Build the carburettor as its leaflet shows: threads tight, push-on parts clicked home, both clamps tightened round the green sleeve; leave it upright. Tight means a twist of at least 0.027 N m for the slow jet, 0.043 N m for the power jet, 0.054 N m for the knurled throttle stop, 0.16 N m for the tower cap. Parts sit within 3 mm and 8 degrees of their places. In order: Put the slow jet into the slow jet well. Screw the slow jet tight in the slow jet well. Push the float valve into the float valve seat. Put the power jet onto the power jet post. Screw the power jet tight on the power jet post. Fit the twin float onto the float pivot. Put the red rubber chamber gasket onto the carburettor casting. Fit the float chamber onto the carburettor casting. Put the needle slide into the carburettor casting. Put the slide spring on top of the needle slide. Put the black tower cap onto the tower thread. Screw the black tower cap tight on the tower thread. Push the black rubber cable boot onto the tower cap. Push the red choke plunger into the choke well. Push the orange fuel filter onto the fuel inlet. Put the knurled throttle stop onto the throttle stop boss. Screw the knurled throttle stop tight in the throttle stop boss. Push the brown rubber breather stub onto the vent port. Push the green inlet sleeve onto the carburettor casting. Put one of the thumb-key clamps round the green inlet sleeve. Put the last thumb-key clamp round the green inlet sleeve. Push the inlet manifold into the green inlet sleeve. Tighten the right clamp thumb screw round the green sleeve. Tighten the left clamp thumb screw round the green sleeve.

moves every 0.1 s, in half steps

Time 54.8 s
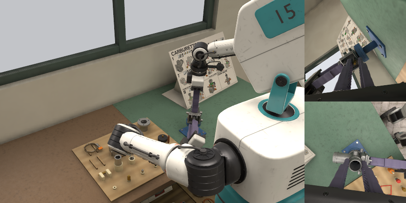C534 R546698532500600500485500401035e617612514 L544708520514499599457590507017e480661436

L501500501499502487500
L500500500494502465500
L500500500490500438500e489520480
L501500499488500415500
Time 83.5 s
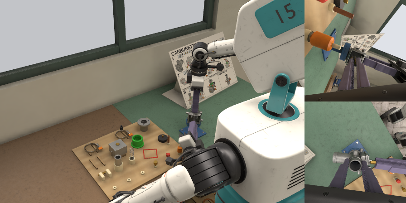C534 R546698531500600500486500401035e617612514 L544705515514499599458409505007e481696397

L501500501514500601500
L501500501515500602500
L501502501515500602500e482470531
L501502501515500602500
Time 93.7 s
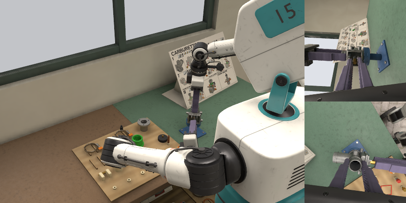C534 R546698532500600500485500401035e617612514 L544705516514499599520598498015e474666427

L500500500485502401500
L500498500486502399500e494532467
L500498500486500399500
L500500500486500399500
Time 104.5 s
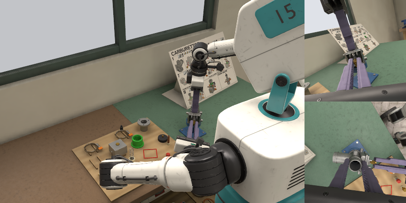C534 R546698531500600500485500401035e617612514 L544705516515499599596526486010e473677417

L499504501515498602500
L499502501514498604500
L499502501514498601500e504464535
L499502501514498601500
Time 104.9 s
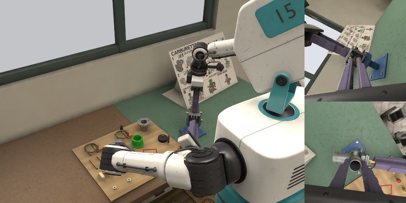C534 R546698531500600500485500401035e617612514 L544705516515499599550587494010e474669425

L499502501514498601500
L499502501514500598500
R500498500 L501502501511500584500e512466533
L503502500507500562510
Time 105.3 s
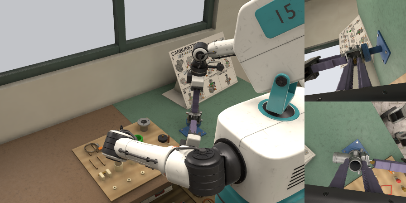C534 R546698531500600500485500401035e617612514 L544705516514499599481598504011e476662432

L503502500504500535504
hold
hold
hold
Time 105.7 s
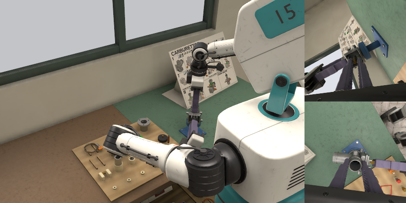C534 R546698531500600500485500401035e617612514 L544706516514499599465594506015e477660433

hold
L503498500500500494500
L503498500498500477500
L500500500494500456500
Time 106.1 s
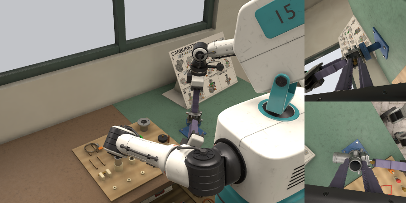C534 R546698532500600500485500401035e617612514 L544705517514499599473596505015e477661433

L500500500490500432500
L500498500488502415500
L500500500488502409500e488526470
L500500500486500408500
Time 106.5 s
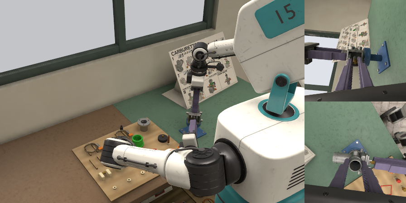C534 R546698532500600500485500401035e617612514 L544705517514499599532595496015e474667427

L501500499486500408500
L501500499486502408500
L500500500486502408500e498528472
L500500500488500412500
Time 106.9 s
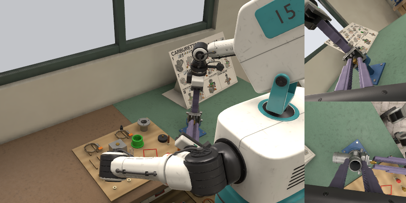C534 R546698532500600500485500401035e617612514 L544705517514500599586550488015e473674420

L501500499490500426500
L499500499493500443500
L499500499496500470500
L500500500
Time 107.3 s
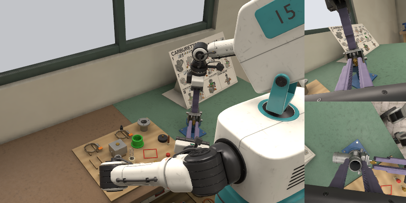C534 R546698531500600500485500401035e617612514 L544705516514499599599509486015e473679415

L501498501500500500500
L501498501500500500485
hold
hold
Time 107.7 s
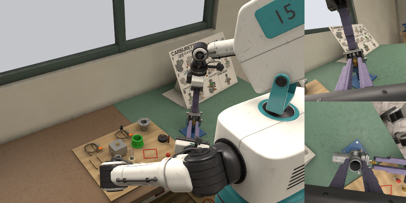C534 R546698532500600500485500401035e617612514 L544705517514499599599509486015e473679415

hold
hold
hold
L501500499501500504500
L501500499504500521500e498488510
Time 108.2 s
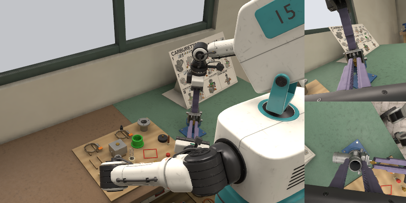C534 R546698531500600500485500401035e617612514 L544705517514499599599510486010e473679415

L500500500508500545500
L500502500510500571500
L500502500512500588500
L500500500511500578500e499470528
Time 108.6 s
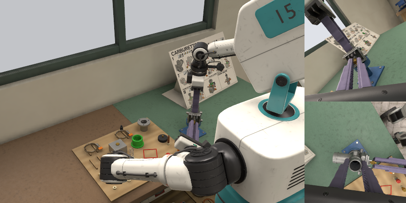C534 R546698531500600500485500401035e617612514 L544705516514499599582555489011e473674420

L500500500507500560500
L500500500504500533500
L500500500501500510500
hold
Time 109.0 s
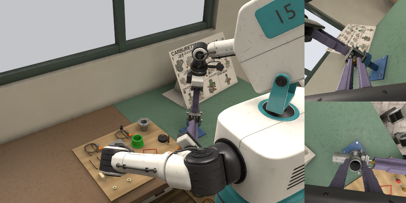C534 R546698531500600500485500401035e617612514 L544705517514499599564576491010e473671423

hold
L501500499500500500510
L501500499500500500505
hold
hold
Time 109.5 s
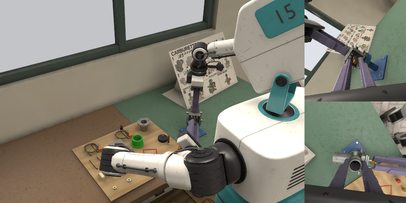C534 R546698531500600500485500401035e617612514 L544705516514499599564577491020e473671423

L497500489497502497500
L494502465495504491503
R500498500501490501500 L483504442486508483500
R500496500501470501500 L472504430475512471500
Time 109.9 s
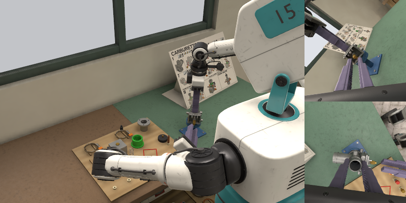C534 R546698531500600500491500400035e617612514 L542706507519506598570569482015e469669417

R499496499500448500500 L463502433470514463500
R500496500500428500500 L456500443467512460500
R500494500500416500500 L449498449465512461500e460432400
R500496500500414500500 L444496456464512463500
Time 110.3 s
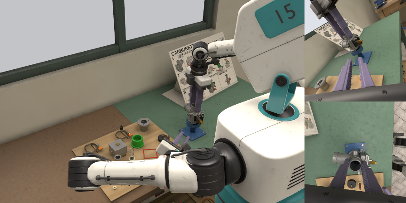C534 R546697532500600500546500411035e618615515 L531706494532523592584538461018e458656396

R500498500500414500500 L441496462464510463500
R500498500500414500500e503506503 L438496468463508464500
R499498499500414500500 L434496469460506464500
R499500499500414500500 L430498470457502467500
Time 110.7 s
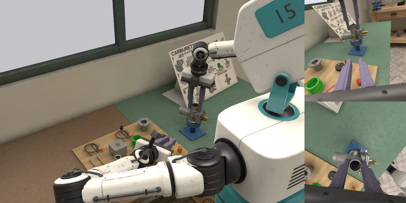C534 R546697532500600500587500451035e619617516 L519705488544536582587505451018e456649373

R500502500500424500500 L427500470455500471500
R500500500500440500500 L428494472455500471500
R500500500500460500500 L427494470454496475500
L426496472452492479500
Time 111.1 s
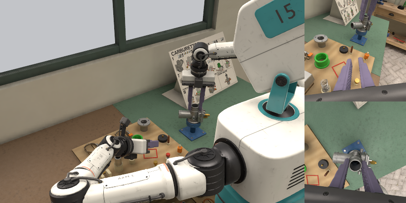C534 R546698532500600500600500497035e619620517 L500704481553554566585466460018e458645365

L423498472451490483500
R500498500500500500500 L423498472449488488500
L423500469449484496500
L423504469449480502500
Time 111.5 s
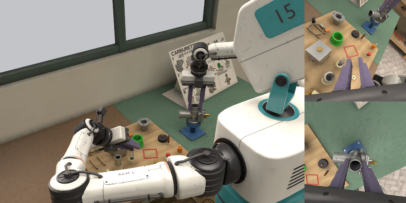C534 R546698532500600500600500497035e619620517 L485703475552569550584449482018e457641368

L427506470452478505500
L430508470455476510500
L433510468454474516500
L436512468457472522500
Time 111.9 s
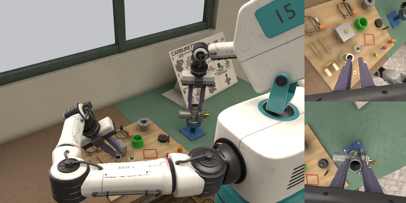C534 R546698532500600500600500497035e619620517 L467704467537588529588456521018e456638373

L443516469460472525500
L450520471463470528500
L455524474467470529500
L464528477471472531500e499484534
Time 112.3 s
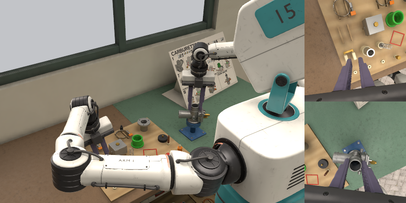C534 R546698532500600500600500497035e619620517 L456709460514599510585483549018e456635379

L473530481477476528500e501482533
L485528490484482521500e501490527
L494522494491490511500
hold
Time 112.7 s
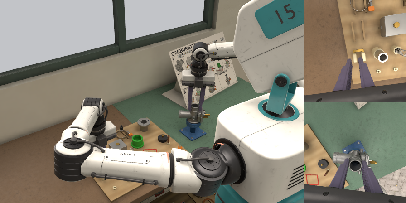C534 R546698532500600500600500497035e619620517 L454714458500600500580500560018e456632384

R501498499
L500500500500500500500
hold
L501508499
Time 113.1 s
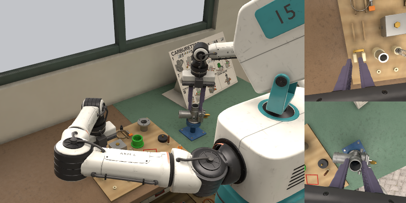C534 R546698531500600500600500497035e619620517 L454715458500600500580500560018e456633385

L501524499500498500500
L500534497
L500538497
L500532500
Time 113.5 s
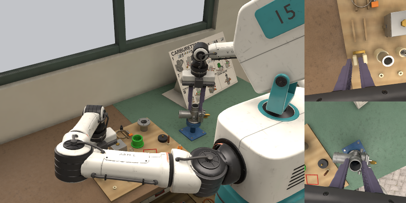C534 R546698531500600500600500497035e619620517 L454722458500600500580500561018e455635385

L501524499
L500514500
L500508500
L500502500
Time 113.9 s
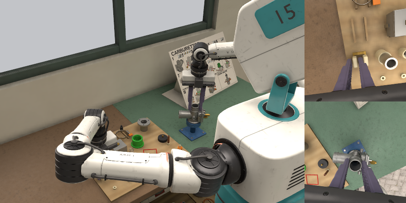C534 R546698531500600500600500497035e619620517 L454725458500600500580500560018e455636386

hold
L500498500500500500495
hold
L500500500500500500495
L500500500
hold
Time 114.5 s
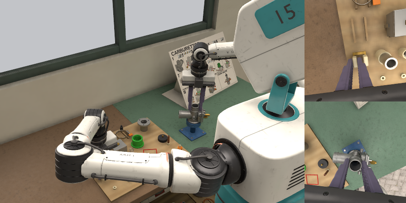C534 R546698531500600500600500497035e619620517 L454725458500600500580500560013e455636386

L500500500500500500496
hold
L500500500500500500496
L500500500500500500496
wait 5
R500498500500500500516
hold
hold
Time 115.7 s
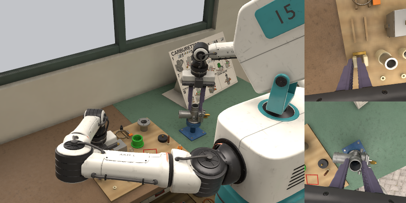C534 R546698531500600500600500497035e619620517 L454725458500600500580500560012e455636386

hold
hold
hold
R500488500 L500486500501502499500
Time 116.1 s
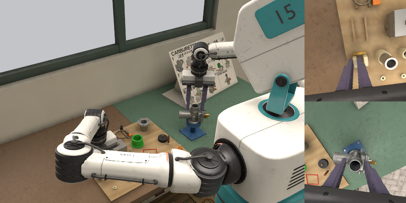C534 R546698532500600500600500497051e619620517 L454725458500600500580500560012e455636386

R500464500 L503462500501506496500
R497450494496506507506 L508438503504514490500
R495452486491518522500e548480504 L515418505509526480500
R496458479487528532500 L524410510512536472500
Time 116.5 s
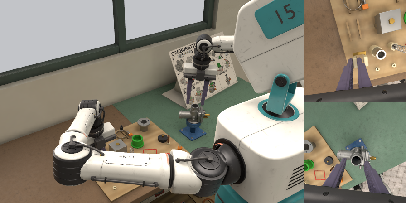C534 R545689530492600498599508490052e624616517 L455712458508600503586491551012e455634382

R496464470481532538500 L534416515515540469500
R496470465478534541500 L541430519518542469500
R502476462477534539500 L546440522523542469500
R509478461472532538500 L555450525526542469500
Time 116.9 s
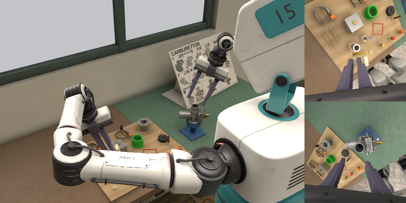C534 R545682524465593490589530466057e645618518 L463697462530595510592468523012e456633382

R515480461470530538500 L559458529527540471500
R519482465467528538500 L563464534530538471500e500504514
R520484466465526536500 L566466534533536471500
R525484468463524536500e588546468 L570470535536534474500
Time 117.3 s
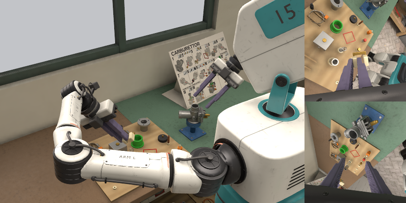C534 R549678515434573481565542436057e668628515 L478687470557580517582446482012e455634384

R527486471461520535500e586548462 L574474540537532475500
R527486474458518535500e573552460 L578474541540530475500
R529486475457516533500e569546456 L581476544542528474500
R526486478457514533500 L584480544544526474500
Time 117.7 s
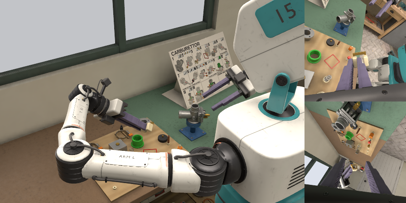C534 R555674508415546474543532416057e685638505 L495682479575562523563443447012e455639389

R520486481457512533500 L587480547546524475500
R510486482456510532500 L588482548547520477500
R496486482456506532500 L591484548549518475500
R481488483460504527500 L591484548550514477500
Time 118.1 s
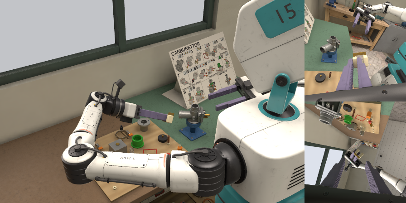C534 R558671504405514471531511406057e691646500 L515677489589537527542458419012e457648396

R468492487471502519500 L591484548550512477500e516552540
R472496491484500512500 L590484547551508478500e520554544
R487498496 L585488543550506480500
L573490533541504482500
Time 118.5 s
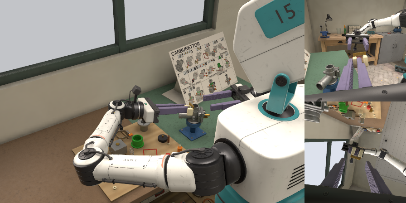C534 R553670502404500470530500404057e687652502 L535674500595511529530487406012e461660406

L552492522531500486500
L531496512520498492500
hold
hold
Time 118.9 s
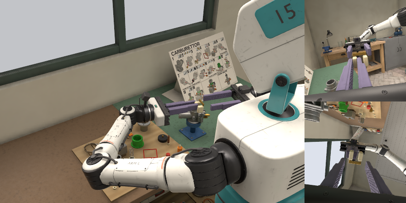C534 R553670502404500470530500404057e687652502 L543673503595500530530500405012e465667409

L500500500
hold
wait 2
R500502500
hold
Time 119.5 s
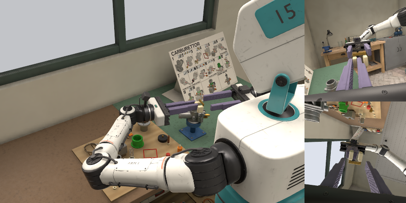C534 R553670502404500470530500404057e687652502 L543673503595500530530500405012e465667409

hold
hold
R489502497497500506500
R480504494496502510500
R473504492497502508500
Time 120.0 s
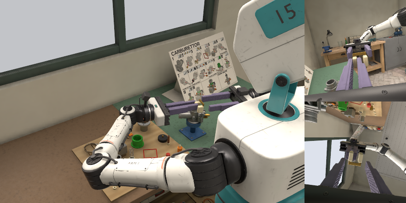C534 R551671501404496471529500404057e686654503 L543673503595500530530500405012e465667409

R470502492e478510515
R476500492
R483498494500500500500
R492498497
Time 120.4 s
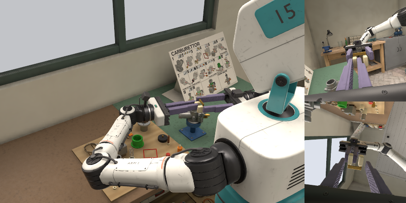C534 R545671500404494471529500404057e681656506 L543673503595500530530500405012e465667409

hold
R500500500
R500500500500500500493
hold
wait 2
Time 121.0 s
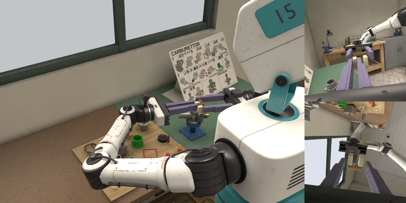C534 R545671500404494471529500404053e681657506 L543673503595500530530500405012e465667409

R500500500500500500493
R500500500500500500493
R500500500500500500493
R500500500500500500493
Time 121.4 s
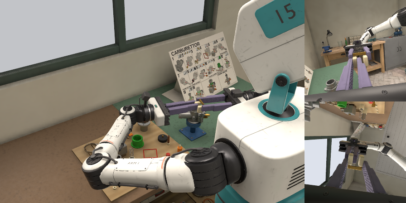C534 R545671500404494471529500404041e681657506 L543673503595500530530500405012e465667409

hold
R500500500500500500493
R500500500500500500504
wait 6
B500500495
B500500481
B500500464
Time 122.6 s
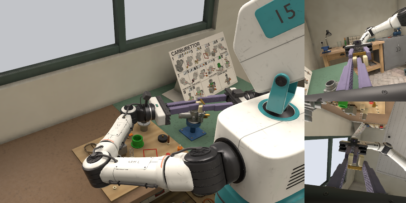C534 R546671500404494472528500404041e684657504 L544673504596500529529500404012e465667412

B500500455
R503500500 B500500459
L500500500 B500500473
hold
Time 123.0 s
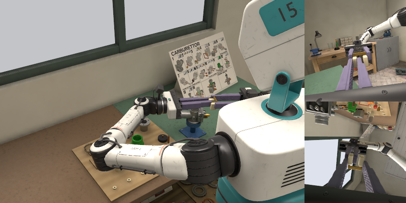C534 R559671505401494485515500401041e695656492 L558673509599501516516500401012e467667427

R497500500 L497500500
hold
hold
hold
